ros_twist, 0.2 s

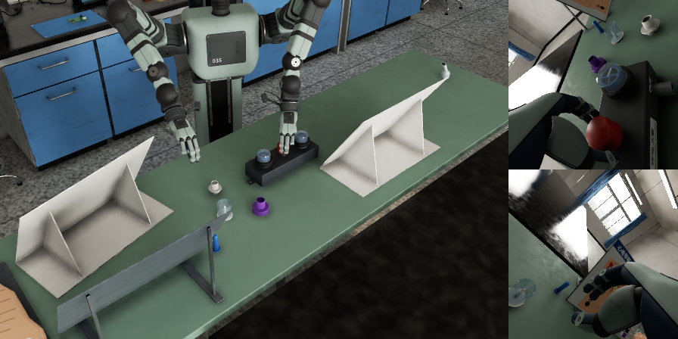R 634 -217 187, 35 6 -94, 92 16 35, 27, tips 12 20 104, 20 59 106, 5 59 105, -8 34 55. L 514 103 86, -3 -2 -100, -96 28 3, 50, tips 12 -8 104, 20 -70 105, 5 -71 105, -8 -34 56. Base. Camera 1836 -351 1097, -75 20 -62, 26 97 0

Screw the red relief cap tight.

right_twist: {linear: {x: 0.001, y: -0.002, z: -0.001}, angular: {x: 0.00, y: 0.00, z: 0.00}}
right_gripper: {position: 0.027}
right_thumb: {thumb_x: 0.000, thumb_y: 0.000, thumb_z: 0.000}
right_index: {index_x: 0.000, index_y: 0.000, index_z: 0.000}
right_middle: {middle_x: 0.000, middle_y: 0.000, middle_z: 0.000}
right_ring: {ring_x: 0.000, ring_y: 0.000, ring_z: 0.000}
left_twist: {linear: {x: -0.005, y: -0.003, z: 0.002}, angular: {x: 0.00, y: 0.02, z: 1.95}}
left_gripper: {position: 0.049}
left_thumb: {thumb_x: 0.000, thumb_y: 0.000, thumb_z: 0.000}
left_index: {index_x: 0.000, index_y: 0.000, index_z: 0.000}
left_middle: {middle_x: 0.000, middle_y: 0.000, middle_z: 0.000}
left_ring: {ring_x: 0.000, ring_y: 0.000, ring_z: 0.000}
cmd_vel: {linear: {x: 0.000, y: 0.000}, angular: {z: 0.00}}
